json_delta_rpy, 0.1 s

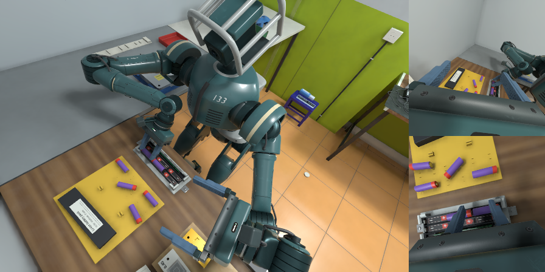R 351 -37 53, 51 1 -86, 2 -100 0, 51. L 453 252 306, 28 -95 -16, -96 -29 2, 110. Base. Camera 567 331 715, -52 -34 -78, -70 70 16

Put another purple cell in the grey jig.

{"right": {"position": {"x": 11.0, "y": 19.5, "z": -0.2}, "rotation": {"roll": 0.3, "pitch": -0.8, "yaw": 0.0}, "grip": 0.66}}
